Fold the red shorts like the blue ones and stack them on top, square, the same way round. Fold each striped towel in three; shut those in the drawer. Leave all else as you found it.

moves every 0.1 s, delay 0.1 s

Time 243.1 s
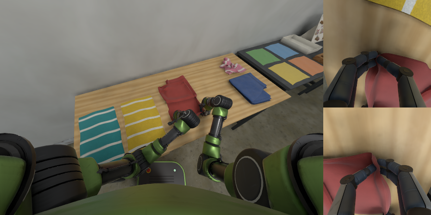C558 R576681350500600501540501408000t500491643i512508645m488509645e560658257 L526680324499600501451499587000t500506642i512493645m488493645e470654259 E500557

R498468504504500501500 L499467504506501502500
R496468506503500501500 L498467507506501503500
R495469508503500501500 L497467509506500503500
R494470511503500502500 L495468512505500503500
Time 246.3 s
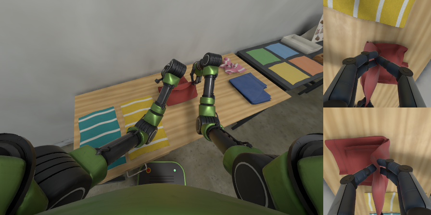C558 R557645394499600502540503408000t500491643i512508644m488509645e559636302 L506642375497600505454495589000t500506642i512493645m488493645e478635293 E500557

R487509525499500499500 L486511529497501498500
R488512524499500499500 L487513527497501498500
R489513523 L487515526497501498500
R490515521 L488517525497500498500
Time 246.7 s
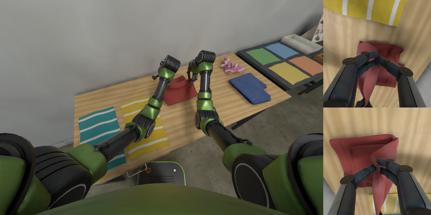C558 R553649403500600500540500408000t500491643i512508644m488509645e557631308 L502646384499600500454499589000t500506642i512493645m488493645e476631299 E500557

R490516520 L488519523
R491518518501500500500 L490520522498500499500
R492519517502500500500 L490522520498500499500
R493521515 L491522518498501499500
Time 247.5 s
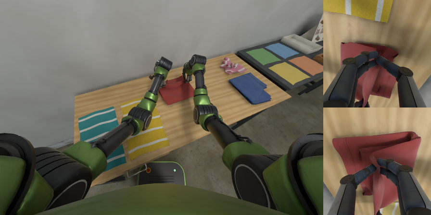C558 R548663415499600501540502408000t500491643i512508644m488509645e555625313 L496661398502600494455506589000t500506642i512493645m488493645e472625306 E500557

R497525505 L496528507498500499500
R498526502501500500500 L496529504498501498500
R498525500 L497527502
R499517499501500500500 L498519500499500499500
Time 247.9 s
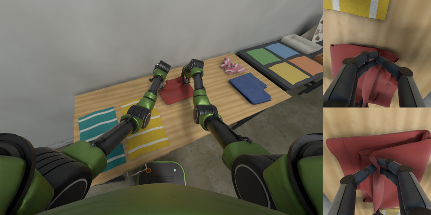C558 R547671416499600502540502408000t500491643i512508644m488509645e555625313 L495671400504600491456510589000t500506642i512493645m488493645e471624308 E500557

R499508499
hold
hold
hold
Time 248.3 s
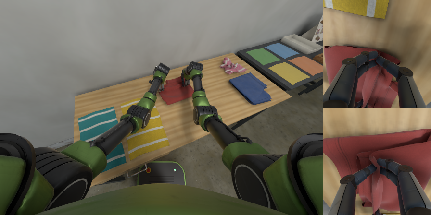C558 R547675417499600503540503408000t500491643i512508644m488509645e555626312 L495675400504599490455510589000t500506642i512493645m488493645e470623309 E500557

Lt500485492m500513494
Rt500509495i500495497m500493496 Lt500493496i500505497m500505497
Rt500492501i500509501m500508500 Lt500510501i500490500m500490500
Rt500481502i500519502m500518501 Lt500521503i500480501m500480501
Rt500479503i500520502m500520502 Lt500524504i500479502m500479502
Rm500514501 Lt500516503i500486502m500486502
Rt500494501i500506501 Lt500506501
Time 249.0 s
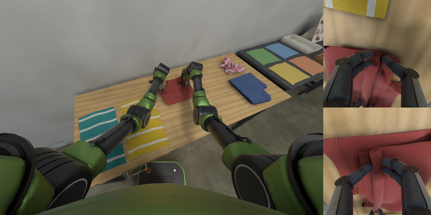C558 R547675417499600503540503408029t500477645i512522646m488522646e555626312 L495675400504599490456510589028t500523645i512478646m488478646e470623309 E500557

Ri500502500m500501500 Lt500501500
hold
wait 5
R499499498504500501500 L501500498504500502500
R498499497507499503500 L503501497508500503500
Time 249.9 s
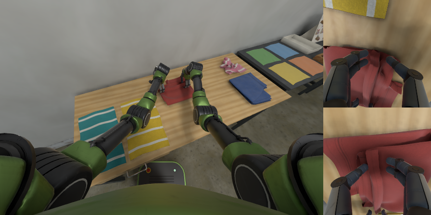C558 R547675417499600503540503408040t500471646i512528646m488528646e555626312 L495675400504599491456510589040t500529646i512472647m488472647e470624308 E500557

R497499496510499504500 L504502496511500505500
R497499496511499505500 L504502495513500505500
R497500497512499505500 L504502496513500506500
R496500498511499505500 L504502497513500505500
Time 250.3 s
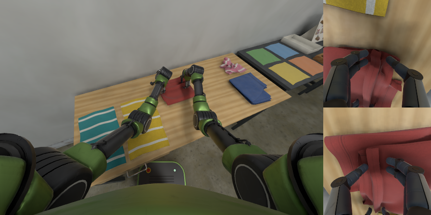C558 R546675416494599514540515410040t500471646i512528646m488528646e555631307 L496675400499600503455497589040t500529646i512472647m488472647e471628304 E500557

R495499503509499504500 L501501502510500504500
R494499508507500503500 L497500508508500503500
R493499513506500502500 L494499513505500502500
R492499514505500502500 L493499515504500502500
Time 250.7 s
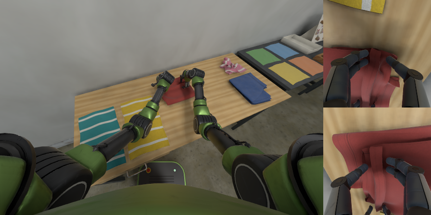C558 R545675418490597523540526412040t500471646i512528646m488528646e556635303 L496676402494599514456485588040t500529646i512472647m488472647e472632299 E500557

R492498515505500502500 L493499515504500502500
R492498514505500502500 L493498515505500502500
R492497514506500502500 L493499515505500502500
R492498514505500502500 L493499515504500502500
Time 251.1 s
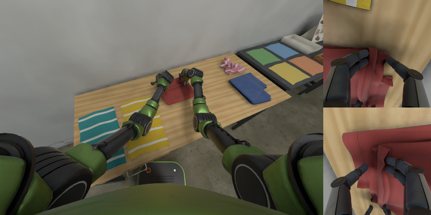C558 R542674423487595529539531414041t500471646i512528646m488528646e555633305 L494676407492598518456480588040t500529646i512472647m488472647e472630301 E500557

R492498514505500502500i500499500 L493498516504500501500
R492498515505500502500 L493498515504500501500
R492498515505500502500 L493499515504500501500
R492499514505500502500 L493499515505500502500
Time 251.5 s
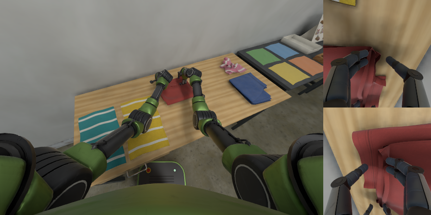C558 R540674429485593534539537415040t500471646i512527646m488528646e555631307 L492676412490597523457475587040t500529646i512472647m488472647e472628304 E500557

R492498514505500502500 L493498515505501502500
R492498513505500502500i500501500 L493499514504501502500
R494499509504500501500 L495498509503500501500
hold
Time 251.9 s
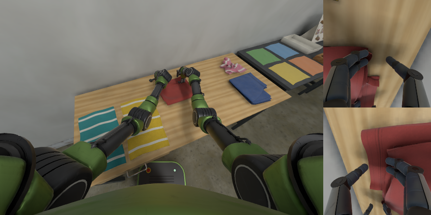C558 R537674434483591539538542417040t500471646i512528646m488528647e554628310 L490676418488596527458470586040t500529646i512472647m488472647e472625306 E500557

R499498501
L499499499
hold
hold
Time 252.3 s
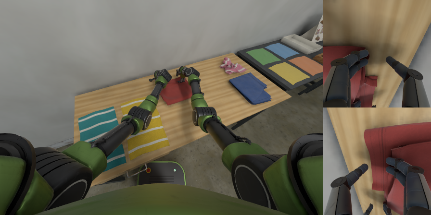C558 R537674435483590540538543418040t500471646i512528646m488528647e554627311 L489675419488595528457469585040t500529646i512472647m488472647e472625307 E500557

R500491498t500499500i500502500m500502500 L499491499t500501500i500499500m500499500
R499482498t500490500i500510500m500510500 L499482499t500510500i500491500m500491500
R499475498t500488500i500512500m500513500 L499475499t500512500i500488500m500488500
R500474496 L501474496
R507479486497500499500 L508479484499500499500
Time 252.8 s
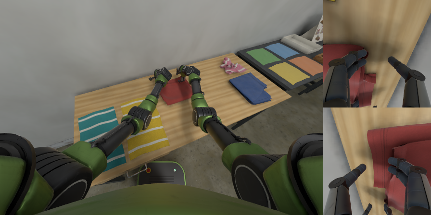C558 R537670435483590540538543418055t500463646i512535646m488535647e554627311 L489671419488595528457469585054t500536646i512466647m488466647e472625307 E500557

R515487474494500498500m500502500 L516486470497500499500t500502500
R522492465491500496500 L522491459496499498500
R524495461490500496500 L525493454496499498500i500499500
R525495460490500496500 L525493453496499498500
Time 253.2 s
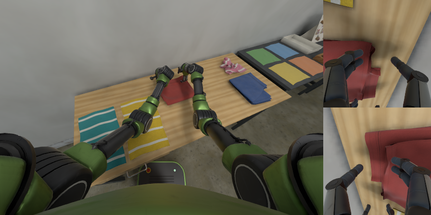C558 R541665428485592535538539416064t500459646i512540646m488540647e555631307 L494666411489596526457472586064t500541646i512460647m488460647e473629303 E500557

R525496460490500496500 L525494453495499498500
R524496459490500496500 L525494453495499498500
R523496460490500496500 L525495454
R521498460493500497500 L522497456497500499500
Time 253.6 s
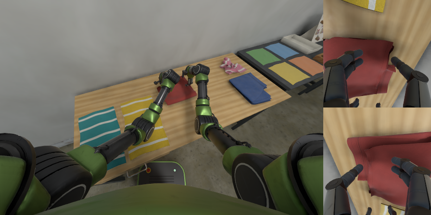C558 R549663415489596525540528413064t500459646i512540646m488540647e558636302 L502664396491597522455477586064t500541646i512460647m488460647e475635295 E500557

R518501461 L519500459
R517503461498500499500 L516503461
R515504462 L515504462
R515504462 L515505462
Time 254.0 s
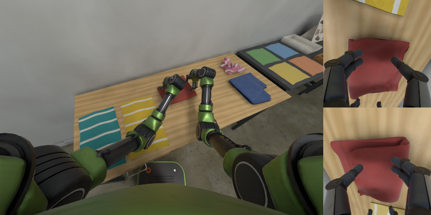C558 R556664402491598520540522411064t500459646i512540646m488540647e560642294 L509664383492598520455479587064t500541646i512460647m488460647e476639288 E500557

R514504464 L514504464
R509503474 L510503474
hold
R501500495
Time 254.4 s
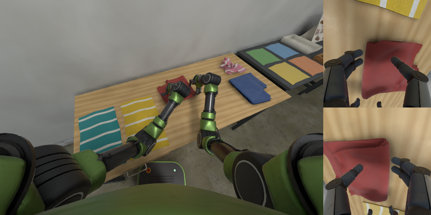C558 R561665391492598519540521411064t500459646i512540646m488540647e561647286 L514665371492598519455479587064t500541646i512460647m488460647e476643281 E500557

hold
L499499499
hold
R499502500499500499500 L499502500499500500500
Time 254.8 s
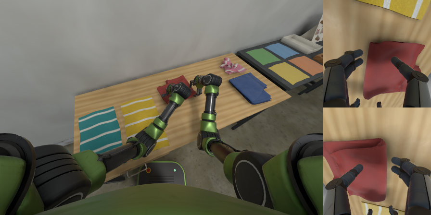C558 R561666390492598519540521411064t500459646i512540646m488540647e561648285 L515666370492598519455479587064t500541646i512460647m488460647e477644280 E500557

R499509502498501499500 L499509502498500499500
R498516504497501498500 L499516505497501499500
R498520505496501498500 L500520506496501498500
R498520505496501498500 L500521507496501498500
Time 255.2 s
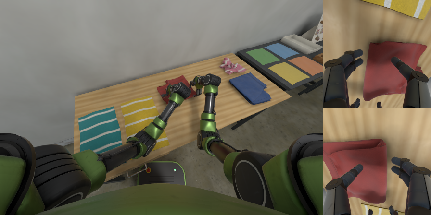C558 R561668391493598517540519410064t500459646i512540646m488540647e561647286 L515668371492598517455481587064t500541646i512460647m488460647e476643281 E500557

R499520505496501499500 L500520506496501498500
R499518504497501499500 L500518505497501498500
R499514502 L500514502
R499509501 L499510500
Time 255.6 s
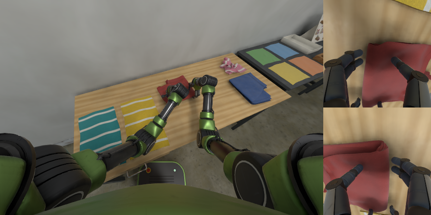C558 R561675393494599512539514409064t500459646i512540646m488540647e561646287 L515675373494599513456486589064t500541646i512460647m488460647e476642283 E500557

R499507500 L499508499
R499506499 L499507499
R499507499 L499507499
R499505499 L499505499
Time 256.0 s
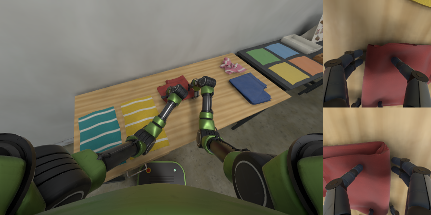C558 R561678393495599512539513409064t500459646i512540646m488540647e561647287 L515678374495599512456487589064t500541646i512460647m488460647e476643283 E500557

R499503499
hold
hold
R498501502501500500500t500505500i500495500m500495500 L498501502501500501500t500495500i500505500m500505500
R497501504502500501500 L497501505502500501500
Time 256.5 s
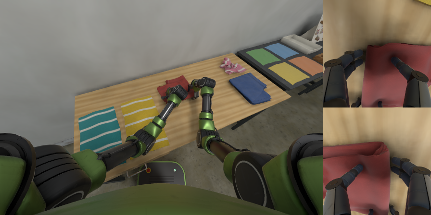C558 R561680393495599512539513409064t500459646i512540646m488540646e561647287 L515680374495599512456487589064t500541646i512460647m488460647e476643283 E500557

R497501504t500505500 Lt500495500
R498501503502500501500t500501500i500499500m500499500 L497501503502500501500t500496499
R498501501t500510498i500493499m500493499 Lt500488498i500509499m500510499
Rt500517496i500486498m500486498 Lt500482495i500514497m500515497
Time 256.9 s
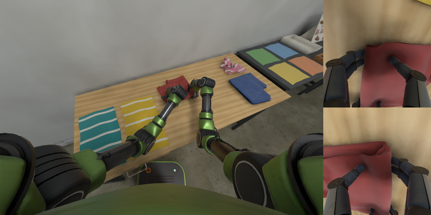C558 R561680395494599513539515409056t500464646i512536646m488537646e561647288 L515680375494599513456485589055t500536646i512464647m488464647e476643283 E500557

Rt500518496i500485498m500485498 Lt500487497i500512498m500512498
Rt500511498m500490499 Lt500493499m500507499
Rt500504500i500495500m500495500 Lt500499502i500503501
Rt500500502 Lt500501502i500501501m500501501
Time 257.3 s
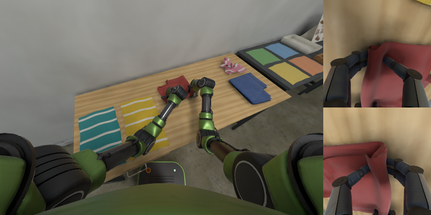C558 R560680395494599514539516409027t500480642i512524645m488524645e560647287 L514680375493599514456484589028t500521642i512476644m488476645e476643282 E500557

R499499500t500498502i500499501m500499501 Lt500501501i500500501m500500501
R498499502502500500500t500497502i500501501m500501501 L498500502502500500500t500503501i500498501m500499501
R497499504503500501500t500494501i500504501m500503501 L497500504503500501500t500505501i500496501m500497501
R498500503503500501500t500492501i500505501m500504501 L497500504503500501500t500506501i500496501m500496501
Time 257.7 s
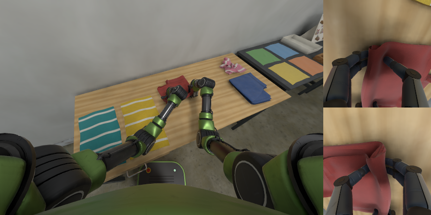C558 R560680395494599515539516409028t500479644i512523646m488524646e560647287 L514680375493599515456484588030t500523644i512476646m488476646e476643283 E500557

Rt500493501m500504501 Lt500506501
R499500500t500494501 Li500498500
Rt500496501m500503501 Lt500503500m500498500
Ri500502500 Lt500502500
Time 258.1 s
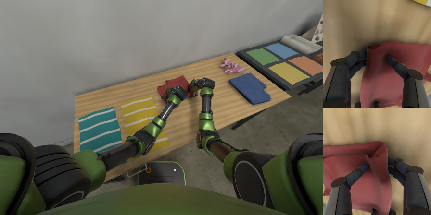C558 R560680396493598517539519410039t500471645i512527646m488527646e560647287 L514680377493598517456481588039t500529645i512473646m488473647e476643283 E500557

Li500499500
Rt500502500i500498500m500498500 Lt500498500i500502500m500502500
R498501502503500501500t500505500i500496500m500495500 L498500501503500501500t500496500i500504500m500504500
R498500504505500502500t500506500 L497500503505500502500t500495500
R498500504505500502500t500506500i500496500 L497500503505500502500t500495500i500504500m500504500
